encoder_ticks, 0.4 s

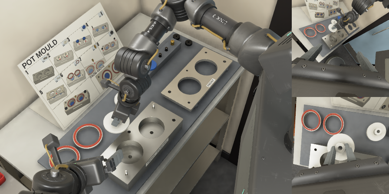R joints 91 41 -112 115 -63 -28 -21, 524 -272 961, 35 0 -94, 1 -100 0, 30. L joints 88 36 -65 118 -62 16 -65, 459 36 1234, -4 -75 -66, -92 -24 32, 110. Torso joints 839. Base. Camera 223 426 2001, 17 -61 -78, -97 -26 -1
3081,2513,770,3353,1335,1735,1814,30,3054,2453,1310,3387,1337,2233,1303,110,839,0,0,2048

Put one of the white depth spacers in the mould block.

3052,2415,748,3461,1295,1654,1952,0,3055,2452,1309,3386,1337,2232,1303,110,839,0,0,2048
